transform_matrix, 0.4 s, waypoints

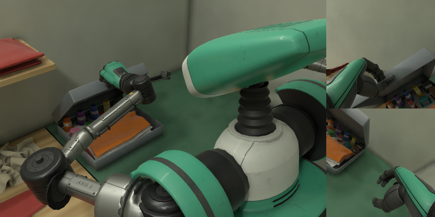R 510 -333 171, 11 6 -99, 99 6 11, 37, tips 15 21 125, 24 73 126, 6 73 125, -10 40 66, -21 39 59. L 624 -10 260, 66 -4 -75, -75 -2 -66, 2, tips 16 -39 123, 23 -58 123, 7 -56 125, -10 -43 56, -22 -42 50. Base. Camera -194 457 789, 63 -53 -56, -64 -77 0
right matrix: -0.067 0.992 0.108 0.510 0.996 0.061 0.063 -0.333 0.056 0.112 -0.992 0.171; gripper: 0.037; thumb: 0.015 0.021 0.125; index: 0.024 0.073 0.126; middle: 0.006 0.073 0.125; ring: -0.010 0.040 0.066; little: -0.021 0.039 0.059
left matrix: -0.015 -0.747 0.664 0.624 -0.999 -0.019 -0.044 -0.010 0.045 -0.664 -0.746 0.260; gripper: 0.002; thumb: 0.016 -0.039 0.123; index: 0.023 -0.058 0.123; middle: 0.007 -0.056 0.125; ring: -0.010 -0.043 0.056; little: -0.022 -0.042 0.050
base: 0.000 0.000 0.000

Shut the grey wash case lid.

right matrix: -0.067 0.992 0.108 0.510 0.996 0.060 0.062 -0.332 0.055 0.112 -0.992 0.171
left matrix: 0.010 -0.659 0.752 0.583 -1.000 -0.020 -0.004 -0.011 0.017 -0.752 -0.659 0.213; gripper: 0.000; thumb: 0.017 -0.050 0.119; index: 0.023 -0.057 0.123; middle: 0.005 -0.049 0.122; little: -0.021 -0.042 0.050
